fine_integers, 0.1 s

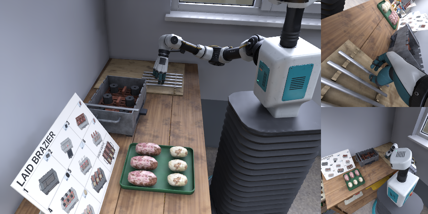R 459 -415 856, 12 -13 -98, 22 97 -10, 18, tips 15 31 124, 24 63 125, 6 63 125, -10 40 66, -21 39 60. Base. Camera 638 867 1561, -12 -82 -57, -99 12 3
45913,-41484,85594,3205,29897,-1780,1756,1462,3055,12400,2415,6320,12502,589,6302,12498,-964,3981,6562,-2093,3873,5987,0,0,0

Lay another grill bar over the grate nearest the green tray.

45973,-41480,84753,3204,29898,-1777,2123,1462,2855,12400,2415,6520,12502,589,6502,12498,-973,4004,6543,-2067,3864,5995,-6,-23,-1
